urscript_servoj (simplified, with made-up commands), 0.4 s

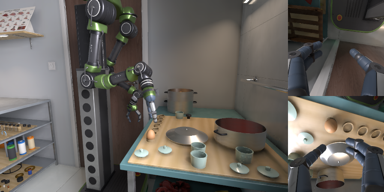R joints 12 -22 127 -27 -77 -117, 374 -314 924, 18 11 -98, -32 95 5, 45, tips 0 -31 146, 12 30 147, -12 30 147. L joints -2 -40 101 1 -92 1, 107 219 711, 15 0 -99, -99 0 -15, 64, tips 0 41 145, 12 -40 146, -12 -40 146. Torso joints 714. Base. Camera 506 -1052 1163, -23 96 -18, 97 23 -1
right: servoj([0.2157, -0.3756, 2.2089, -0.4680, -1.3419, -2.0413])
right: rq_move(164)
right: set_thumb([0.000, -0.031, 0.146])
right: set_index([0.012, 0.030, 0.147])
right: set_middle([-0.012, 0.030, 0.147])
left: servoj([-0.0272, -0.7048, 1.7542, 0.0139, -1.5983, 0.0249])
left: rq_move(126)
left: set_thumb([0.000, 0.041, 0.145])
left: set_index([0.012, -0.040, 0.146])
left: set_middle([-0.012, -0.040, 0.146])
set_torso([0.714])
set_base([0.000, 0.000, 0.0000])

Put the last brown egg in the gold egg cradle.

right: servoj([0.2116, -0.3277, 2.1053, -0.5113, -1.3508, -2.2530])
right: rq_move(165)
left: rq_move(125)
